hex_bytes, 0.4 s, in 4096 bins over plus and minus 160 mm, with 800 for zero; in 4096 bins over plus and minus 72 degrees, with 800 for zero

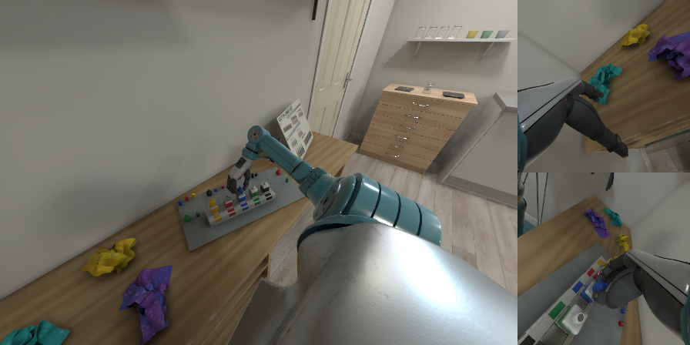R -72 480 504, 0 100 0, -80 0 -60, 18, tips 15 31 124, 24 64 125, 6 64 125. L -352 455 -90, 5 100 -3, 86 -6 -50, 96, tips 15 12 123, 21 -106 124, 4 -106 125. Base. Head -60 38. Camera 1369, 0 61 79, 100 0 0

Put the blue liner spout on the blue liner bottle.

80480C80A8057FDB5CF8380C8447EE7FE7DD7F68027DE7F4800800800800800800000800800800800800800800800800800800800800800
